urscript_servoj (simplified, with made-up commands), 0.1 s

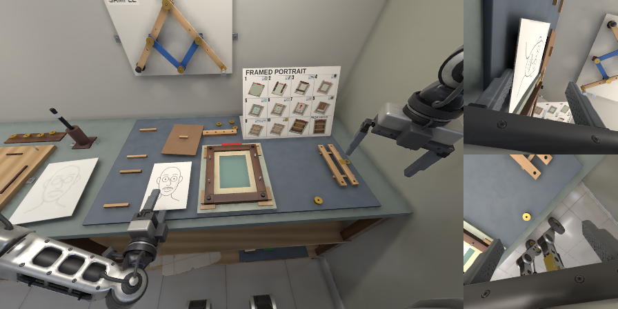R joints 99 83 -93 119 -86 94 -109, 348 -361 228, 0 0 -100, -57 -82 0, 110. L joints 55 46 -132 122 -47 -98 -145, 357 197 58, 97 0 -23, 23 0 97, 74. Torso joints 453. Base. Head -3 48. Camera 117 -5 525, 67 -4 -74, -6 -100 0
right: servoj([1.7214, 1.4508, -1.6259, 2.0818, -1.5086, 1.6410, -1.8967])
right: rq_move(0)
left: servoj([0.9589, 0.8003, -2.3124, 2.1259, -0.8234, -1.7048, -2.5354])
left: rq_move(85)
set_torso([0.453])
set_base([0.000, 0.000, 0.0000])
set_head([-0.0604, 0.8373])

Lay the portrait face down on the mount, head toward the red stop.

right: servoj([1.7214, 1.4463, -1.6261, 2.0774, -1.5081, 1.6416, -1.8967])
left: servoj([0.9588, 0.7989, -2.3075, 2.1072, -0.8263, -1.6932, -2.5266])
left: rq_move(83)
set_base([0.000, 0.000, -0.0001])
